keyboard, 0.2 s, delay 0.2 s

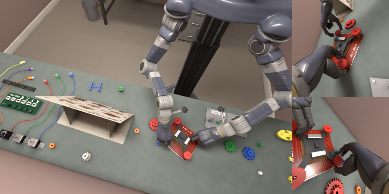R 136 874 213, 0 100 -1, 8 -1 -100, 47, tips 15 16 124, 24 78 125, 6 77 125, -10 40 66, -21 39 60. L 331 874 213, 0 100 0, 98 0 20, 47, tips 15 -16 124, 24 -77 125, 6 -78 126, -10 -40 66, -21 -39 60. Base. Camera 921, 3 88 47, 100 -3 0

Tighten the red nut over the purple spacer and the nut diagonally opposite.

R> x7 thumb 0 5 0 index 0 -5 0 middle 0 -4 0 L> x7 thumb 0 -5 0 index 0 5 0 middle 0 5 1
